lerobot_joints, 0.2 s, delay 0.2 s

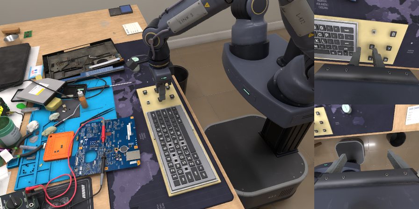R joints -5 3 -6 88 -20 88 0, 392 -318 305, 0 0 -100, 0 -100 0, 110. L joints -28 49 -6 87 -17 54 35, 494 19 60, 0 0 -100, 0 -100 0, 30. Torso joints 420. Base. Camera 634 619 596, -15 -71 -69, -97 26 -6
{"right_j1.pos": -4.8, "right_j2.pos": 3.1, "right_j3.pos": -5.6, "right_j4.pos": 88.4, "right_j5.pos": -19.7, "right_j6.pos": 88.3, "right_j7.pos": -0.3, "right_grip.pos": 100, "left_j1.pos": -28.1, "left_j2.pos": 49.3, "left_j3.pos": -6.0, "left_j4.pos": 86.7, "left_j5.pos": -17.4, "left_j6.pos": 53.7, "left_j7.pos": 35.3, "left_grip.pos": 27, "t1.pos": 419.7, "forward.pos": 0.0, "left.pos": 0.0, "turn_left.pos": 0.0}

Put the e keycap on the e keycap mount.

{"right_j1.pos": -4.8, "right_j2.pos": 3.1, "right_j3.pos": -5.7, "right_j4.pos": 88.4, "right_j5.pos": -19.7, "right_j6.pos": 88.3, "right_j7.pos": -0.3, "right_grip.pos": 100, "left_j1.pos": -29.2, "left_j2.pos": 51.9, "left_j3.pos": -5.9, "left_j4.pos": 85.8, "left_j5.pos": -17.2, "left_j6.pos": 52.3, "left_j7.pos": 36.9, "left_grip.pos": 27, "t1.pos": 419.7, "forward.pos": -0.1, "left.pos": 0.0, "turn_left.pos": 0.0}
